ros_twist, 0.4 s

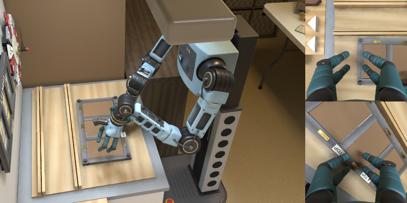R 411 23 76, 37 2 -93, 70 -67 27, 29, tips 19 -23 131, 19 22 131, -19 23 131, -19 -23 131. L 510 221 135, 40 -1 -92, -2 -100 0, 30, tips 19 23 131, 19 -23 131, -19 -23 131, -19 23 131. Base. Camera 628 1214 1233, -22 -72 -65, -97 24 6

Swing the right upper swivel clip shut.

right_twist: {linear: {x: -0.008, y: -0.111, z: 0.007}, angular: {x: 0.30, y: 0.05, z: -0.63}}
right_gripper: {position: 0.030}
right_thumb: {thumb_x: 0.000, thumb_y: 0.000, thumb_z: 0.000}
right_index: {index_x: 0.000, index_y: 0.000, index_z: 0.000}
right_middle: {middle_x: 0.000, middle_y: 0.000, middle_z: 0.000}
right_ring: {ring_x: 0.000, ring_y: 0.000, ring_z: 0.000}
left_twist: {linear: {x: -0.001, y: -0.227, z: -0.052}, angular: {x: 0.01, y: 0.16, z: -0.01}}
left_gripper: {position: 0.030}
left_thumb: {thumb_x: 0.000, thumb_y: 0.000, thumb_z: 0.000}
left_index: {index_x: 0.000, index_y: 0.000, index_z: 0.000}
left_middle: {middle_x: 0.000, middle_y: 0.000, middle_z: 0.000}
left_ring: {ring_x: 0.000, ring_y: 0.000, ring_z: 0.000}
cmd_vel: {linear: {x: 0.000, y: 0.000}, angular: {z: 0.000}}
